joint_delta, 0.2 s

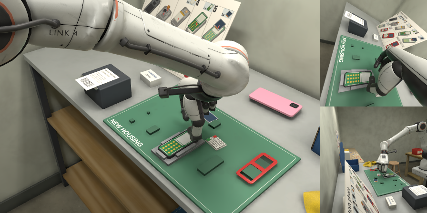R joints 18 23 99 30 61 -110, 652 -47 45, 0 2 -100, 66 76 2, 20, tips 24 38 155, 24 95 157, 9 62 105, -14 57 93, -30 56 84. Torso joints 386. Camera 104 -418 602, 61 53 -60, 65 -76 -1

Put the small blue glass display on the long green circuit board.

R475483524547364657501t500500499i500500499m500500500r500500500l500500500
